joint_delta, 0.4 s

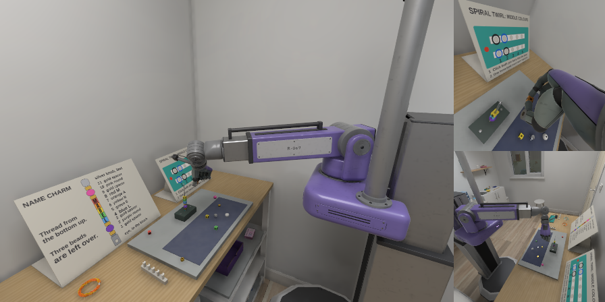R joints -30 86 69 -38 -87 109, 603 186 963, 16 5 -99, 30 -96 0, 0, tips 17 35 104, 19 59 104, 7 34 80, -8 30 72, -17 32 65. Torso joints 701. Camera 37 866 1398, 49 -82 -30, -86 -51 0

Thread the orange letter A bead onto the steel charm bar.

R476532568509383599501t500501499i500497499m500500500r500500499l501500500
